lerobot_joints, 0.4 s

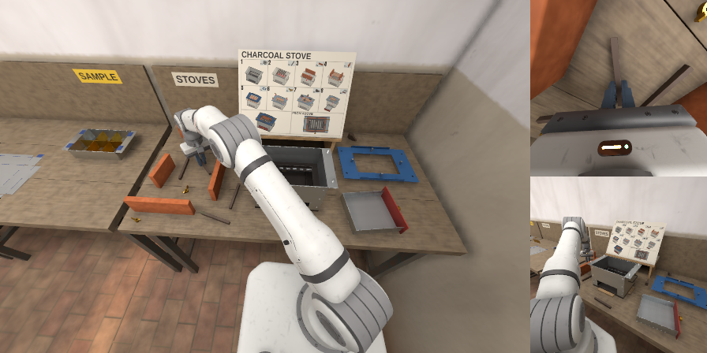R joints -44 62 56 0 62 2, 573 498 14, -1 0 -100, -67 74 1, 9. Torso joints 469. Base. Camera -1 158 674, 62 6 -78, 10 -100 0
{"j1.pos": -44.0, "j2.pos": 61.6, "j3.pos": 56.1, "j4.pos": 0.4, "j5.pos": 62.4, "j6.pos": 1.6, "grip.pos": 9, "t1.pos": 468.8, "forward.pos": 0.0, "left.pos": 0.0, "turn_left.pos": 0.0}

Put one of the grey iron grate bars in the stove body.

{"j1.pos": -44.0, "j2.pos": 59.2, "j3.pos": 55.7, "j4.pos": 0.4, "j5.pos": 65.2, "j6.pos": 1.9, "grip.pos": 0, "t1.pos": 468.9, "forward.pos": 0.0, "left.pos": 0.0, "turn_left.pos": 0.0}
